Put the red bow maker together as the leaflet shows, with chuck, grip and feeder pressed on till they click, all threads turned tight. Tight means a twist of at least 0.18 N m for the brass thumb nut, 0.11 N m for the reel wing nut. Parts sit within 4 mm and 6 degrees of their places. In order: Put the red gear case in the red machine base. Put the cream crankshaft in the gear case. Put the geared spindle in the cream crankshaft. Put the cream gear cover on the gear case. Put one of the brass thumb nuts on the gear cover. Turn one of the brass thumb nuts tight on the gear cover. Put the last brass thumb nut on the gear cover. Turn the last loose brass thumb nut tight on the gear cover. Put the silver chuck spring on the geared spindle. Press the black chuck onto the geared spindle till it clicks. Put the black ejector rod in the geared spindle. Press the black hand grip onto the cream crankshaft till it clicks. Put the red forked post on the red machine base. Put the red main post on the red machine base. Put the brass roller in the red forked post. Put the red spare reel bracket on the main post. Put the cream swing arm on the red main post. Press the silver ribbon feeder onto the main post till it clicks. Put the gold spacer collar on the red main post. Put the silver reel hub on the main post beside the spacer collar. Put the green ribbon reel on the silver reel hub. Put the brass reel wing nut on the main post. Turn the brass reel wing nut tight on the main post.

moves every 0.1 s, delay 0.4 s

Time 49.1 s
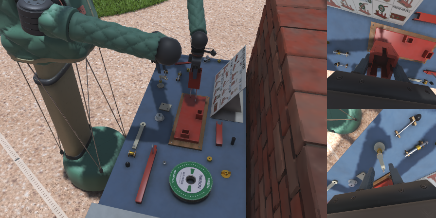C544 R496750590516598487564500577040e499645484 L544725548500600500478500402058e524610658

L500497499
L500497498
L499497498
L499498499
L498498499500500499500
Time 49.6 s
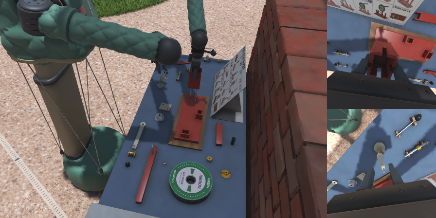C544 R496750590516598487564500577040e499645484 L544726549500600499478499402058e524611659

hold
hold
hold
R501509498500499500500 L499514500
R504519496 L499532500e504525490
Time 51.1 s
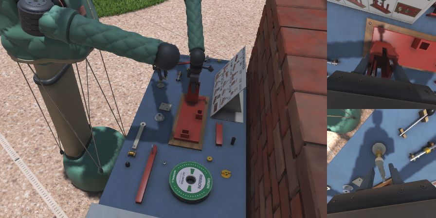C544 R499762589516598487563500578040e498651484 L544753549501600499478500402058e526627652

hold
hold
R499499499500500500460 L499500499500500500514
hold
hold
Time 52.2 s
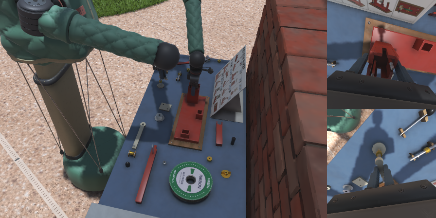C544 R499762589516598487563500578013e498651484 L544755548501600500478500402072e526628652

R498481501497488498500 L498466502500507500500e500481504
R498487502495483496500e506480513 L496468508500512500500
R499490502494481496500 L495477516500516500500
R500488502494481497500 L493484523500519500500
R499490500494481497500 L491493529501520501500
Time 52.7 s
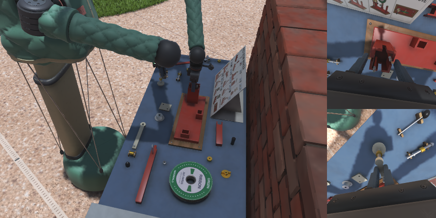C544 R499756589519597487555501583013e499646485 L544745549501600499473500404072e525621654

R501489500494481497500e504480513 L491495533501520500500
R501490499493482497500e504478514 L490499534501519500500
R501489498492483497500e503480515 L489502536500519500500e487508532
R501490498492483497500e502482516 L488505537500520500500e485518539
R501491498492482497500 L488507539500520500500e483517536
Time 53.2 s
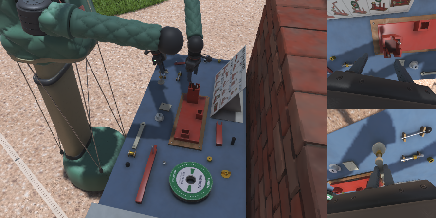C544 R499751590529594485527507596013e501637491 L541738560500600499446500416072e523615664

R502491499492482497500e500497504 L489508538501519500500
R502491497491482497500e500503499 L489509537501520500500e483510529
R502491496490483497500e500500501 L489511536501520500500e480519535
R502492496490483497500e500505500 L488514537500520500500e478519533
R503490497490483497500e500505498 L490514537500520500500e480513527
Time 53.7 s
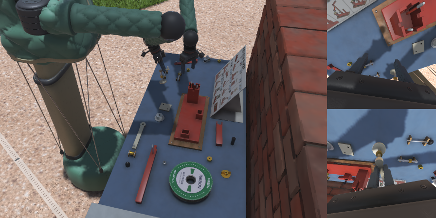C544 R500747590540590483495521598013e503625499 L536740580500600499420500440072e515618683

R503492497490484497500e499510495 L490516535500519500500e480518525
R503492496489484497500e500503501 L490517534501519500500e480518524
R502493496488484498500e500501503 L491518530501519500500
R503493496488484498500e500503501 L491520527500520500500e485516515
R503493495488485497500e500499503 L492522523500520500500e485520515
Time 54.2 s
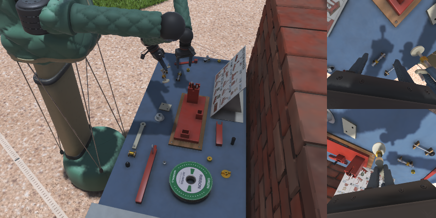C544 R503743588551584481465540584013e503627498 L530749602500600500403500477072e501625704

R504493495488485497500e500501502 L493524519500520500500
R504493496487485497500e500502502 L496523512500516499500
R504494495487485498500e499509497 L498521505500510500500
R503493495486485498500e500504498 L499514500500505500500
R503494495487486498500e500499505 L499506499
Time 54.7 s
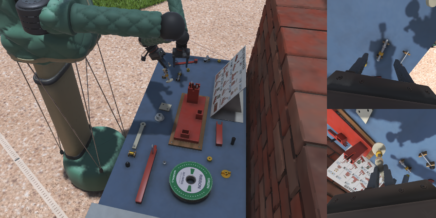C544 R505740586560577480446558560013e503626499 L526760616500600500401500513072e493632713

R504493495486486497500e500501502
R503494495486487497500e500500504
R503495494486487498500e500499503
R504494495485487498500e500501501
R505494493484488497500e500499505
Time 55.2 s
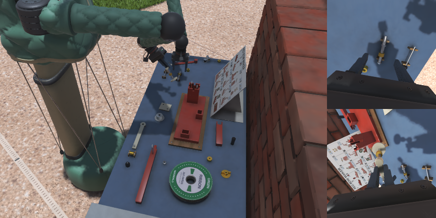C544 R508738584568570479436571531013e503626499 L526768617500600500403500523072e494635712

R505495492484488497500e500501503
R505496493484488498500e500501502
R505496492484488498500e500498504
R506495492484489498500e500500500
R506496492484490498500e500503498
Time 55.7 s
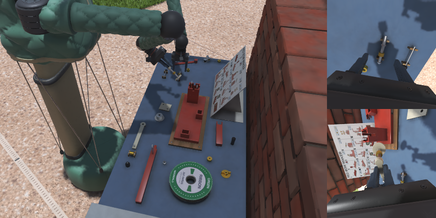C544 R511736581577560478437577492013e503625500 L526767617500600500403500522072e494634711

R506497490484490498500e499508496
R507496490483489497500e500499501
R507497488483490497500e500499501
R507497488482491498500e500501498
R507499487482492498500e500504494
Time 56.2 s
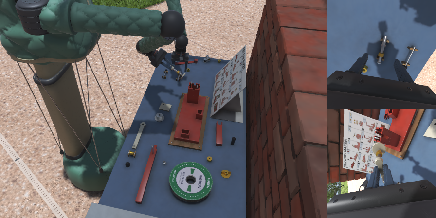C544 R515734577583551478444571457013e503626499 L526767617500600500403500522072e494635712

R509499486482492497500e500504493
R510500485482492497500e500504491
R511500483482492498500e499506489
R508500486486494498500e500501494
R503499491
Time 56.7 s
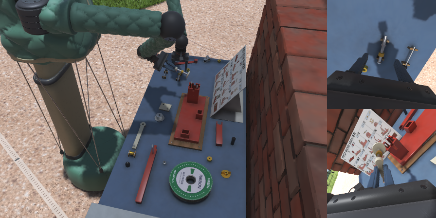C544 R519734571588541477457554428013e503626498 L526767617500600500403500522072e494635712

R499498498
hold
hold
R505500490492497499500e499506491
R512502481484494498500e498511480
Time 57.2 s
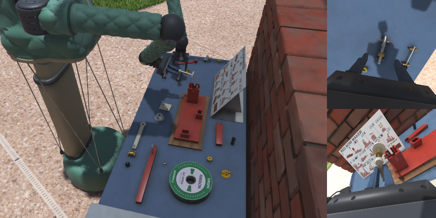C544 R523735565591534478464539415013e503626495 L526767617500600500403500522072e494635712

R515504475481494498500e496517474
R515504475481494498500e495518474
R514504476481494497500e495516476
R513506477482495497500e494519477
R507510486488497498500e493525480
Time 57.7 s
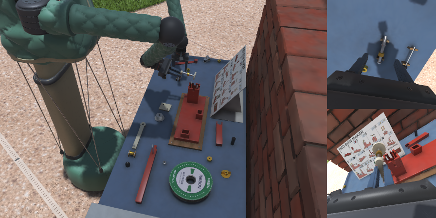C544 R527736559593529478470524407013e502630488 L526767617500600500403500522072e494635712

R502512494494499499500e493527484
R500509498e495520490
hold
hold
hold
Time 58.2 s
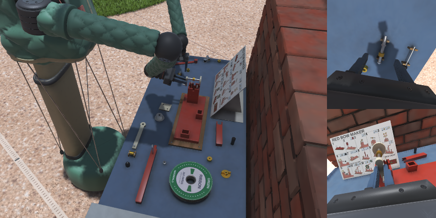C544 R533741551595521478477501403013e499637478 L526767617500600500403500522072e494635712

R500502499e498508497
R502505499e496513493
R502506499e495516493
R502505499501499500500e494516491
R500505500e494516491
R500504499e494516493
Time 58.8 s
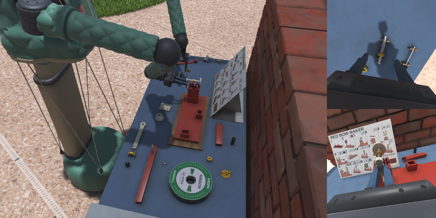C544 R534743551595521478477500403013e497644474 L526767617500600500403500522072e494635712

R498505499e494517494
R497506500e494517495
R498506500e493518495
R498505500e493517494
R498504499e493516494
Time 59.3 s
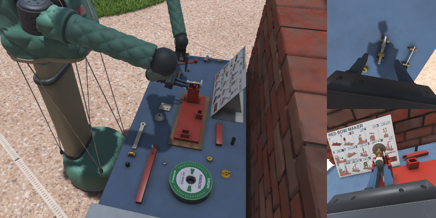C544 R535746550595521479478500402013e495650469 L526767617500600500403500522072e494635712

R498504499500500499500e493516495
R499504499e493516495
R499503500e494514496
Re496510498
R499499499
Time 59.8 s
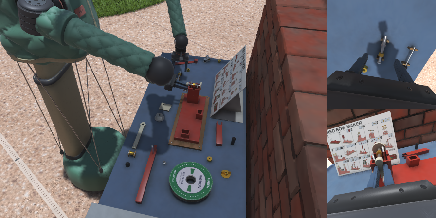C544 R534750551595521479478500402013e491658465 L526767617500600500403500522072e494635712

hold
hold
R499507499e493515498 L499509500501500500469
R499516499e486528495 L499518501
R498517499e486529495 L498521500
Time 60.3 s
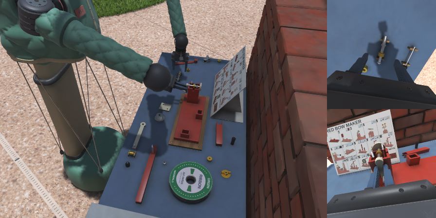C544 R534752551595521479478500402013e489663463 L526767617500600500403500522072e493635712

R498512499e489522497 L499519500500500499500
R499508500e491517497 L499515500
R499505500e491515498 L499510500
R499502499e494510499 L499505500
R498499499
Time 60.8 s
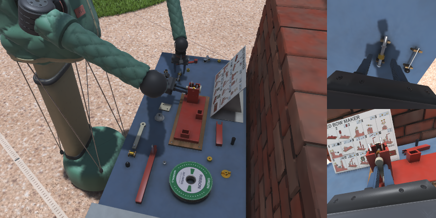C544 R535758551595521479478500402013e483673460 L526775618500600501402499522041e495639709

hold
hold
R499500499500500500513 L499499499500500500460
hold
hold
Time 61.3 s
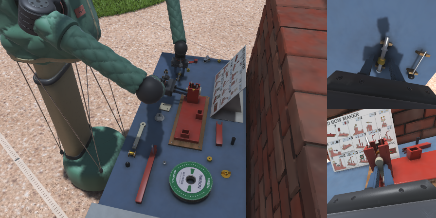C544 R534760551596521479478500402013e481677459 L526779618500600500403500522041e496641708

hold
hold
hold
R497497500 L498496500
R488496502500500501500e493510496 L498487499
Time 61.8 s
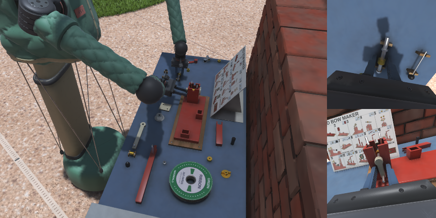C544 R535761550595521479478500402026e481677459 L526780618500600500403500522019e496641708

R479495504501500503500e486518490 L499475498
R477496502502501509500e487513486 L501464490
R481496500504501514500e493501485 L504457480
R484495497505501518500 L506457470
R485495496506501519500 L508461464
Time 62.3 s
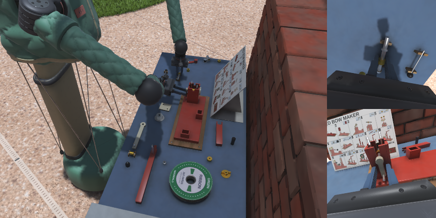C544 R532760551595522479478500402026e480678458 L526776618500600500403500522018e496640708

R485494495506501519500 L510464459
R484493494505501519500 L510466457e523491471
R483492492505502519500 L510467455e525488467
R483491492506502519500 L510469454
R483492492506501519500 L510471454
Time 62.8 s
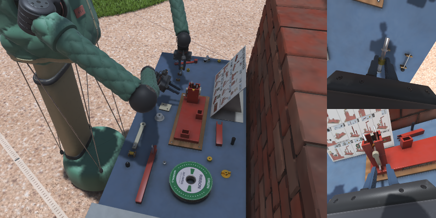C544 R522758551585549480476501403026e475680448 L530756605500600500402500522018e499632706

R483492492506501519500 L510473453
R483492492505501519500 L510475452e523494458
R484492491505501520500 L512477449
R484492491505501520500 L512481448
R484493490506502519500 L511488450
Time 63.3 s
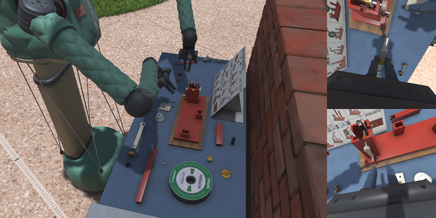C544 R514755547562577485473502404026e471675437 L536740581500600501402500522018e510626691

R484494491506502519500 L509500458e516507456
R485497492505501519500 L507511467
R487501494505501519500 L503516483
R489505496505501518500 L500515495
R493510498504501513500 L499509501
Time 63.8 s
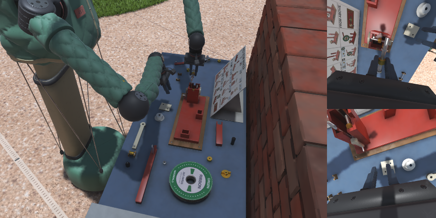C544 R505751542527596493469502405026e466669426 L543733553500600501403500522018e522624665

R496512500502500507500
R498509500501500503500
R499503500500500501500
hold
hold
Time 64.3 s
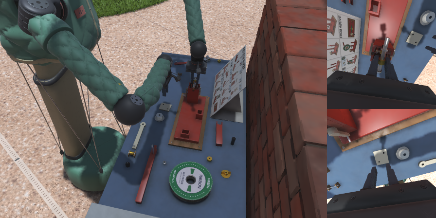C544 R501755540501600500468500405026e464670423 L544739548500600500403500522018e523629660

R499512500500500500540e502504505 L499507500501500500500
R499526501500500500540 L499516501
R499538501500500500540 L499517500
R500541500500500500540 L499511500
R500536500500500499540 L498507500
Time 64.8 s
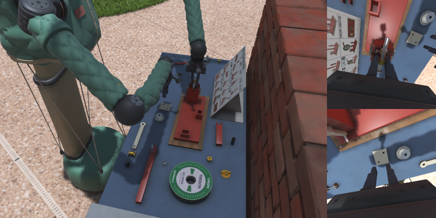C544 R501758540500600500468500405026e464671424 L544740548500600501403500522018e523629660

R499529500500500499540 L498506500
R499521500500500499535 L499506500
R498515500 L499507500
L499507500e501506493
R499501500 L499506500
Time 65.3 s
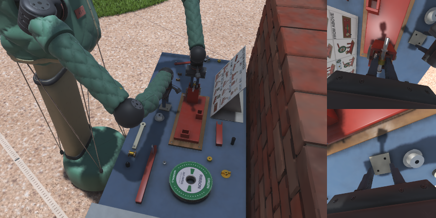C544 R502777540500600500468500405066e462680428 L544747548500600501403500522018e523633658

L499503500
hold
hold
R499499499500500500460 L499499500500500500510
R499499499500500500460 L499499500500500500507
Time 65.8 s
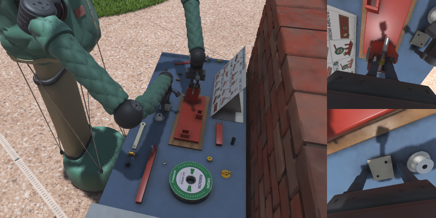C544 R501782540500600500468500405080e461682430 L544751549500600501403500522018e523635657

R499499500500500500460
R499498500500500500460
R499498500500500500490
R499498500500500500490
R499492500500499500490 L498493499
R499481500 L498482499
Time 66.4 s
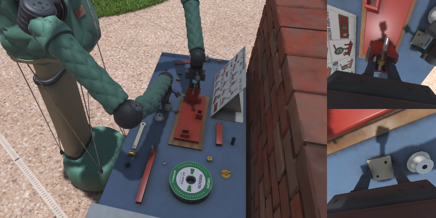C544 R501782540500600500468500405057e461682430 L544751549500600501403500522025e523635657

R503468500 L500471501500498500500
R510456501500499500500 L501464504500494500500e500485506
R517450504500498500500 L505467512500489500500e498484512
R525448505500498500500 L512475524500485500500
R529451506500498500500 L518486537500482500500
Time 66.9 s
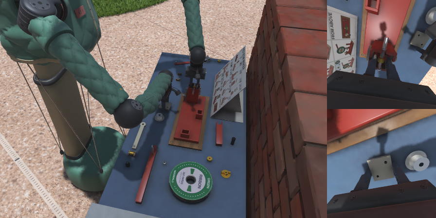C544 R502775540500600500469500405057e462679428 L544745549500600501402500521025e523632659

R533453506500498500500 L522494545500481500500
R535455507500498500500e520475512 L524498548500482500500e488500529
R536457507500498500500e521475514 L524501548500483499500e488500526
R538460507500498499500 L524502547500484499500e488502525
R540463506500498499500 L523504547500484500500e488505523
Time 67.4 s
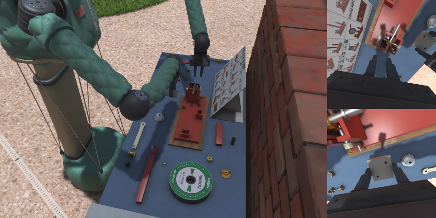C544 R513752542500600500472500404057e468668428 L550734560500600501400500498025e520626669

R541472506500498500500 L524504548501484500500e488506521
R536492506500498500500 L523506546501485500500e490508516
R525508504500498499500 L524507547500485499500e491507514
R511515501 L524509547500485499500e492508512
R501513499 L523509546500485500500e492509511
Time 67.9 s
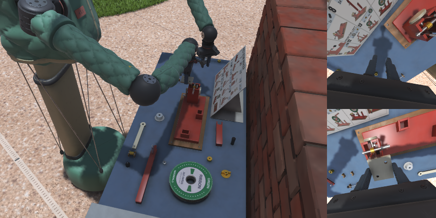C544 R537731547500600500476500403057e480653436 L565737589500600501407500464025e511626689

L523509546500485500500e493510509
R498500499 L523510547500484499500e494511507
L523511546501485499500e497511502
L523512547501485500500e498512500
L523514546500484500500e501514497
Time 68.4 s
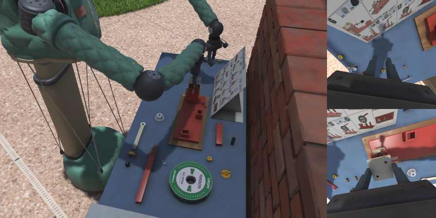C544 R544736548501600500478500403057e481656440 L578742614499600500420500440025e504628700

L523515546500484499500e500515497
L523515545500484499500e502516494
L522517544500483499500e505518490
L521520543501482500500e508521485
L518522538501482500500
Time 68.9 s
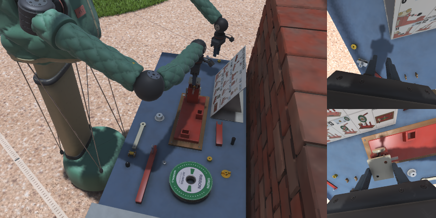C544 R544736548501600500478500403057e481656440 L590749637500600500438500421025e501631704

L516524531500481499500
L510525520500485499500
L504521509501491499500
L500513502
hold
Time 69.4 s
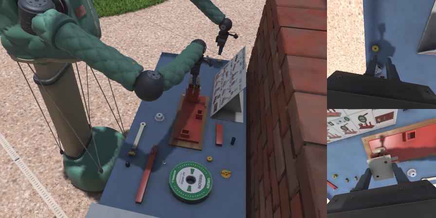C544 R544736548501600500478500403057e481655440 L602762660499600500470500405025e501640702

L498499499500500500500
hold
hold
hold
R499504500500500501500
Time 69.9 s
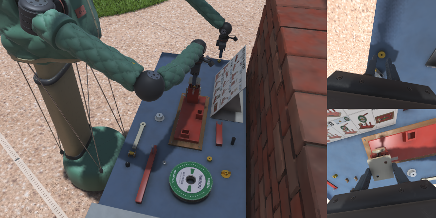C544 R544736548501600500478500403057e481655440 L604769663500600501478501403025e502644699

R500510500 L499497499
R500512500
R500509499
R498508499
R499509499
R499506499
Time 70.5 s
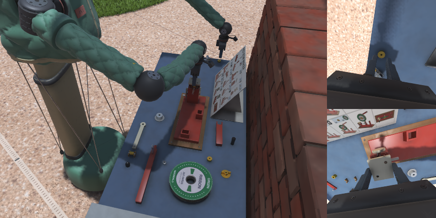C544 R544739548500600500478500403057e481657441 L604769663500600500478500403025e502644699

R498503498
R498500499
hold
R498499500
R499499501
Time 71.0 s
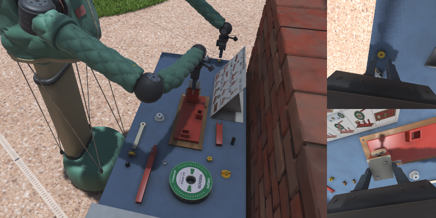C544 R544744548500600500478500403057e481660442 L604769663500600500478500403025e502644699

R500498500
R501498499
hold
R500499498
R499500498
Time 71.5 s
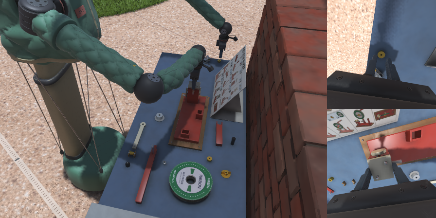C544 R544745549500600500478500403057e481660442 L604769663500600500478500403025e502644699

R499502498
R499501499
hold
R499499499500500500500
hold
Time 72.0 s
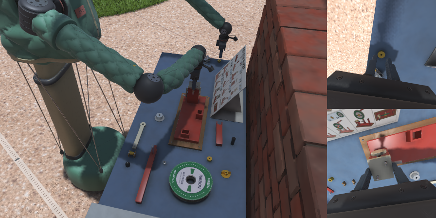C544 R544745548500600500478500403057e481660442 L604769663500600500478500403025e502644699

R499500499500500500515
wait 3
R498496500
R498486500
R499476496
R501472481
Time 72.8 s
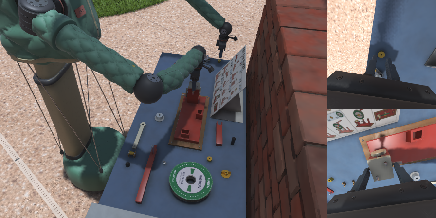C544 R544746548500600500478500403072e481661442 L604769663500600500478500403025e502644699

R503475465
R504485452e488489474
R505494447e485492473
R506501443e483496474
R505505445e483499477
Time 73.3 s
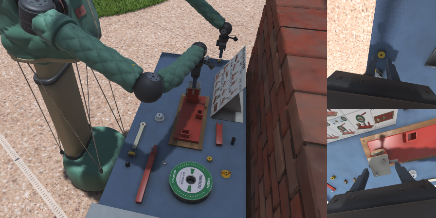C544 R544738545500600500478500402072e480657438 L604769663500600500478500403025e502644699

R506507443
R506509445
R505510446
R505511444
R506512444e486501486
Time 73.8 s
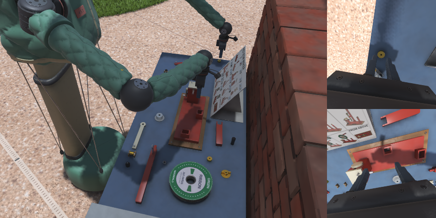C544 R548736518500600500478500402072e470652421 L604769663500600500478500403025e502644699

R506514446e488501489
R506515446
R505516448
R505518447
R505520447
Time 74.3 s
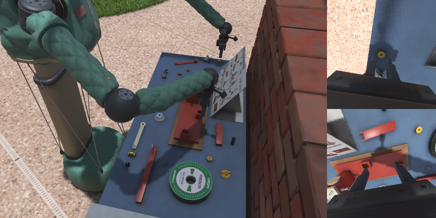C544 R551742489499600500478500402072e459652409 L604769663500600500478500403025e502644699

R505523449e496509500
R504525453e499510503
R503528459e501513506
R502528472
R501525484
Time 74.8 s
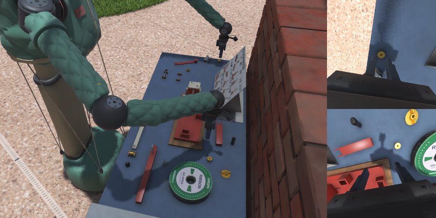C544 R555753459499600500478500402072e449654401 L604769663500600500478500403025e502645699

R500519495
R499510499
hold
hold
hold
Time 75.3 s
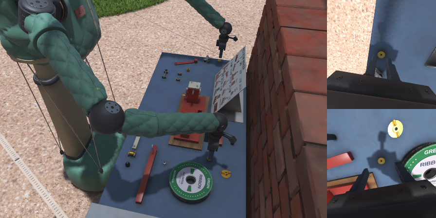C544 R557766443499600500478500403072e448658402 L604769663500600500478500403025e502645699

R499509500500500499475
R499519501
R498523502
R499520501
R499515500
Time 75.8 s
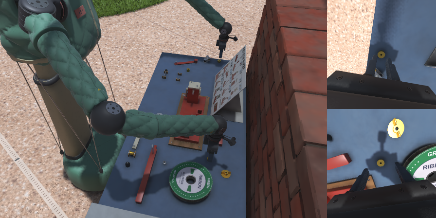C544 R557769443500600500478500403072e448660403 L604769663500600500478500403025e502645699

R499511500
R499506499
hold
hold
hold
